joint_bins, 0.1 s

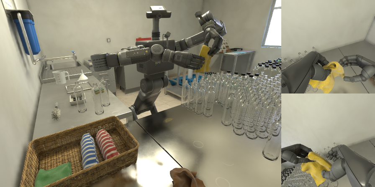R joints 89 68 -82 128 49 -27 127, 459 -104 459, 18 94 -27, 98 -19 0, 45, tips 15 17 124, 21 77 126, 4 77 126, -13 77 122, -27 79 109. L joints 115 26 -85 100 84 -68 87, 470 -46 493, -2 -46 -89, -100 5 0, 0, tips 15 -47 121, 19 -60 126, 4 -57 124, -13 -53 122, -28 -55 109. Torso joints 364. Base. Camera 946 -805 604, -77 51 -38, 57 82 -4

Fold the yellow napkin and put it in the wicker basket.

124 123 130 128 121 125 133 120 128 128 128 128 128 128 128 128 128 128 128 128 128 128 128 128 128 128 128 128 128 128 0 128 128 128 128 128 128 128 128 128 128 128 128 128 128 128 128 128 128 128
